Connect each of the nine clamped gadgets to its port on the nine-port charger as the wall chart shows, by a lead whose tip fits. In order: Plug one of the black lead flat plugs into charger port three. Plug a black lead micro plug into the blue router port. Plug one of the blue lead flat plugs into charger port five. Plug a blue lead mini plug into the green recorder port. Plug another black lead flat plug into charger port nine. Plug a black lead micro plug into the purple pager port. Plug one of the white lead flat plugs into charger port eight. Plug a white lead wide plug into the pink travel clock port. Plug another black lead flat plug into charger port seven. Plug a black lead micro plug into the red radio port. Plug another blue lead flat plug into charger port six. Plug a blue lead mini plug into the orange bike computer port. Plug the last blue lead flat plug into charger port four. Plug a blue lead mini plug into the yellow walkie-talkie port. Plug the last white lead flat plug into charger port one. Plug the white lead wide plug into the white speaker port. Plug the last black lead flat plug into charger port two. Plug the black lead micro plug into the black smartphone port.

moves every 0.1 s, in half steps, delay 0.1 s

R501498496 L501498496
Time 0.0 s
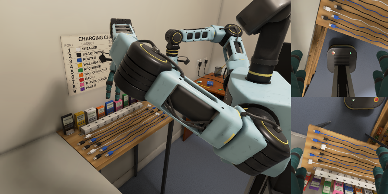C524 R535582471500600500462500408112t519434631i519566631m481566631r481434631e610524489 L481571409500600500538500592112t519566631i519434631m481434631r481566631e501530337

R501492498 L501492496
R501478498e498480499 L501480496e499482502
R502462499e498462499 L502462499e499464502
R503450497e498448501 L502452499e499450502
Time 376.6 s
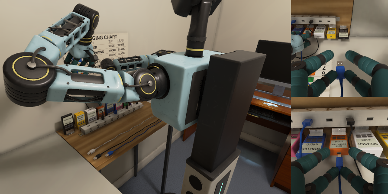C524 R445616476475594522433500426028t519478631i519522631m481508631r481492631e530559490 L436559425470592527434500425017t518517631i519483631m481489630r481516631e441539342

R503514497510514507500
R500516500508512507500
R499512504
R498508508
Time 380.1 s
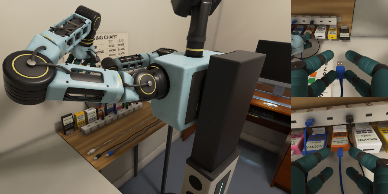C524 R447611474474592529428501431028t519478631i519522631m481519631r481481631e531556491 L438561428470592526434500425017t518517631i519483631m481489630r481516631e441538342

R610468532500478500500 L575574580
R625496551500472500500 L576578582498500499500
R629508558501468498500 L576578582
R628512560499468498500 L575578580500502500500
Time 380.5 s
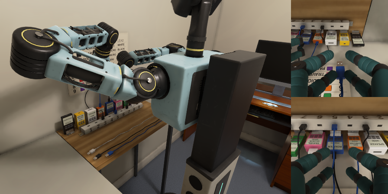C524 R468605481468592525439500421028t519478631i519522631m481519631r481481631e549552510 L451576443469592524435498424017t518517631i519483631m481489630r481516631e438524360

R626514559499466498500 L575578578500502500500
R626516559501468498500e649506560 L573578577500502500500
R626518561501468498500e654502543 L572580581
R625520563500468500500 L570582581500502500500
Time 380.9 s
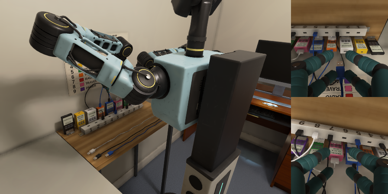C524 R487608490464591519454500411028t519478631i519522631m481518631r481481631e568553519 L462588455468592523435496424017t518517631i519483631m481489630r481516631e439519377

R623520563498466499500 L568582580
R623518563500466500500 L567584580500500500500
R622518562501466498500 L560586580500500500500e544534629
R621520564501468498500 L548592578e545544617
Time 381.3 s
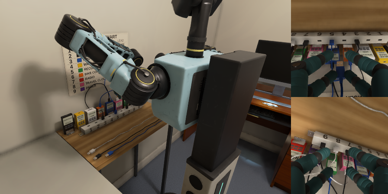C524 R508611501460591511472500404028t519478631i519522631m481518631r481481631e597555521 L473603469467592522435495424017t518517631i519483631m481489630r481516631e444521402

R614520560500470500500 L532596576502502501500
R580514542500478500500 L512602568502502501500
L495602555
R509502505 L483588537500500500500
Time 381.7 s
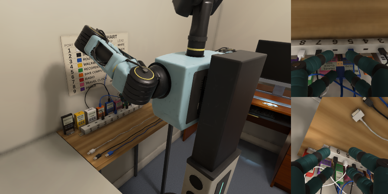C524 R525614510458591504489500401028t519478631i519522631m481518631r481481631e623555513 L479620483467592521435494425017t518517631i519483631m481489630r481516631e451529421

L483570522
L488540511
L497518503
hold
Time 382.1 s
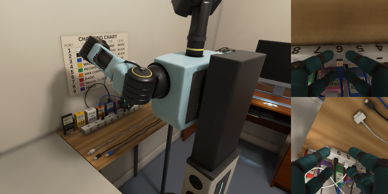C524 R526614510459591504489500401028t519478631i519522631m481518631r481481631e624555512 L476631487467592521435493425017t518517631i519483631m481489630r481516631e453539426

R501498496
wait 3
R499498498 L499498498
R497500497
L497498497
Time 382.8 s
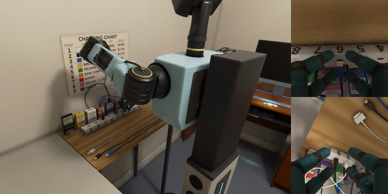C524 R526614510459591504489500401028t519478631i519522631m481518631r481481631e624555512 L476632487467592521435494425017t518517631i519483631m481489630r481516631e453539426

hold
hold
R501498496
hold
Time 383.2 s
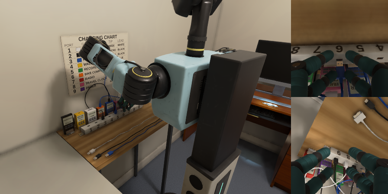C524 R525615510459591504489500401028t519478631i519522631m481518631r481481631e623555512 L476632487467592521435494425017t518517631i519483631m481489630r481516631e453539426

L501504498
L500510500
L498514501
L495512503501498498500
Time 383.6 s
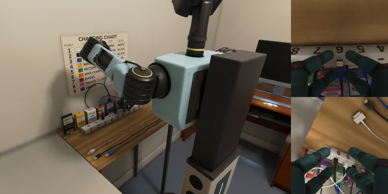C524 R525614510459591504489500401028t519478631i519522631m481518631r481481631e624555512 L476633487467592521435494425017t518517631i519483631m481489630r481516631e453539426

L493508502
L491506504e503500503
L493506502502500501500e503500503
L498508499
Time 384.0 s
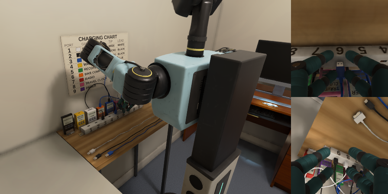C524 R525614510459591504489500401028t519478631i519522631m481518631r481481631e624555512 L475634488467592521435494424017t518517631i519483631m481489630r481516631e453541427

L503510497501496502500
L502510499501488502500
L501510498501494502500
L497510495502514501500
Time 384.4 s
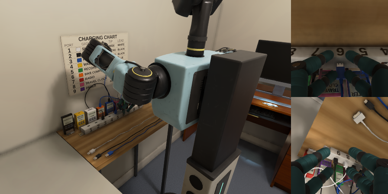C524 R525614510459591504489500401028t519478631i519522631m481518631r481481631e624555512 L475635488465592520438494422017t518517631i519483631m481489629r481516631e454541428

L497512495
L499510498500502500500
L500510500500490500500
L500508500498494499500
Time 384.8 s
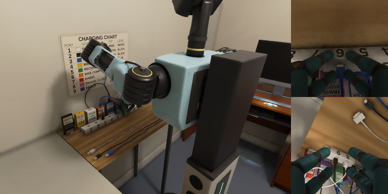C524 R525614510459591504489500401028t519478631i519522631m481518631r481481631e623555512 L475636488465591523435494424017t518517631i519483631m481490629r481516631e454542427

L499508498499502498500
hold
hold
hold
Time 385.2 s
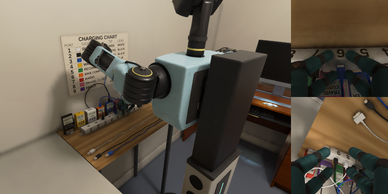C524 R525614510459591504489500401028t519478631i519522631m481518631r481481631e623555512 L475637488466591523435494424017t518517631i519483631m481490629r481516631e454542428

hold
Lm500493499r500505500
Lm500493498r500508500
Lr500510499
Lm500491499r500506500
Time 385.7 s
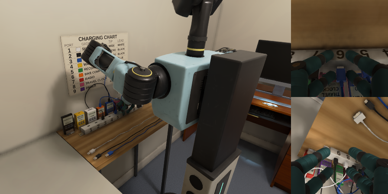C524 R525615510459591504489500401028t519478631i519522631m481518631r481481631e623555512 L474638488466591522435494424017t518517631i519483631m481485628r481521631e454543428

Lm500494502r500499500
Lm500497503r500496500
Lm500501503r500495500
Lm500501502
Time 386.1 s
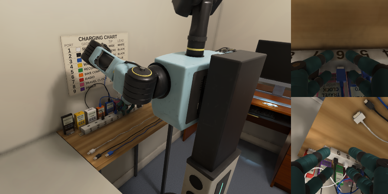C524 R525614510459591504489500401028t519478631i519522631m481518631r481481631e624555512 L475638488466591522435494424017t518517631i519483631m481479629r481522631e454543428

hold
Lm500500501
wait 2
L497478497505502497500
L495460494510504493500
L495462494
